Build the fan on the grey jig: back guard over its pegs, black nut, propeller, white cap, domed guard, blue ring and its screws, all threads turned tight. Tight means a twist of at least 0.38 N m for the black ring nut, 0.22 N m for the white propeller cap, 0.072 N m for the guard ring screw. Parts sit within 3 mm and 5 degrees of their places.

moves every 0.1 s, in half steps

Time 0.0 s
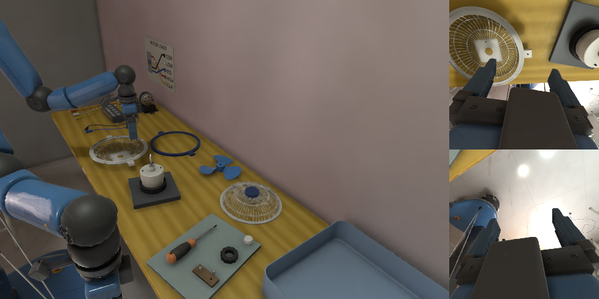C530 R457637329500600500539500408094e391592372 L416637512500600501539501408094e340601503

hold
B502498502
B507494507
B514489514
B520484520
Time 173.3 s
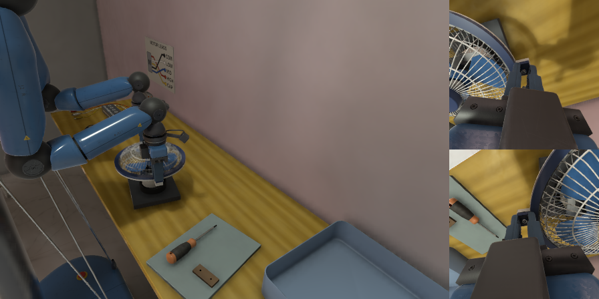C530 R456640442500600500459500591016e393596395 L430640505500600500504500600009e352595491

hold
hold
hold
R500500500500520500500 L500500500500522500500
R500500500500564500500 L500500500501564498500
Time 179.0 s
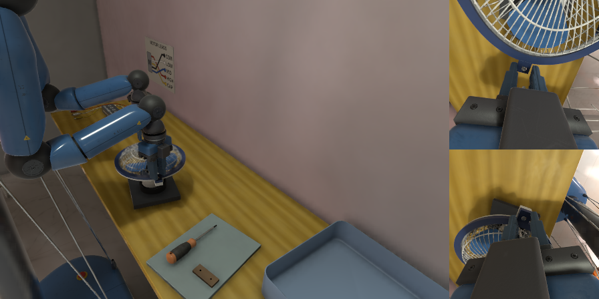C530 R456637443500600500442500419024e393596395 L430638505500600500412501453025e352595491

R511458486500480500500 L490460513499482502500
R520466475500464500500 L480466525500466500500
R529478464501448498500 L472478539500448500500
R535486453499436497500 L464488548501434498500
R540490445498426496500 L460490555500426496500
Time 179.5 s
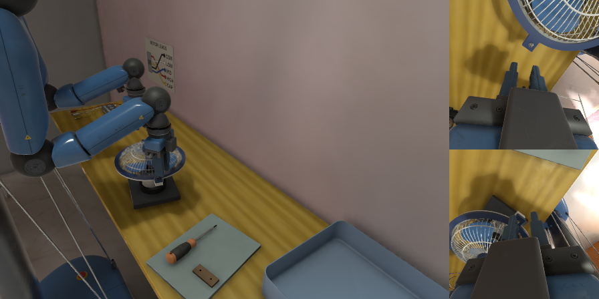C530 R462629434501600501478501402024e395596398 L423630514501600500437501422025e350595492

R541492443499422495500 L459492557500424496500
R540494445499426495500 L461494553499426497500
R533494457498440496500 L469494544501440498500
R525496471497458498500 L479496532501460498500
R513498482497476498500 L490498517500478500500
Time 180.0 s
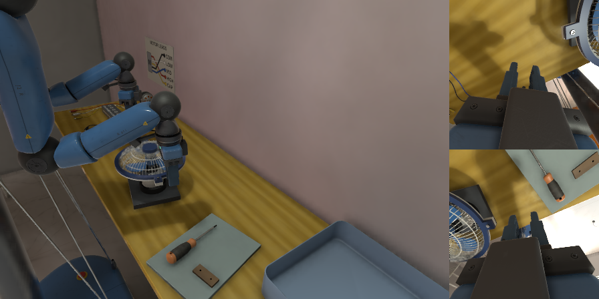C530 R472628421504600502538500408024e397596401 L414628527504600501493502400025e344596492

hold
hold
R499500502500500500500
hold
hold
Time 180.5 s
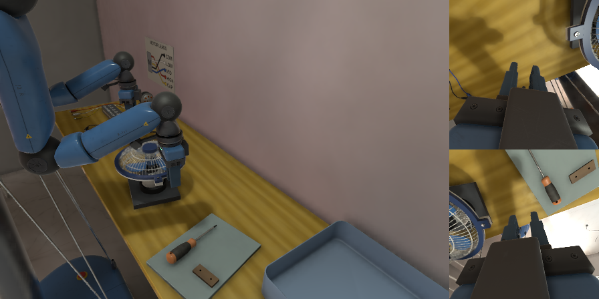C530 R472628421504600501542499409024e397596401 L413628527503600502496502400025e344596492

hold
hold
hold
hold
hold
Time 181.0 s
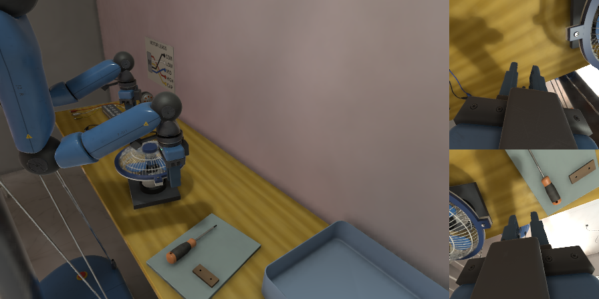C530 R472628421504600501542499409024e397596401 L413628527503600502496502400025e344596492

done
